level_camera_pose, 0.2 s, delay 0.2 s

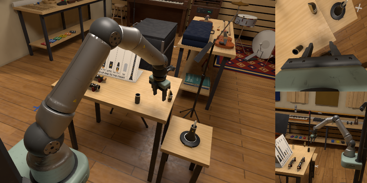R 158 608 826, 14 98 13, 66 1 -75, 57. Base. Camera 1467, 4 58 81, 100 -6 0
R540652456514598513566501425057 B500500500

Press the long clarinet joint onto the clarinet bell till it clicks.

R508651471495600498540500408057
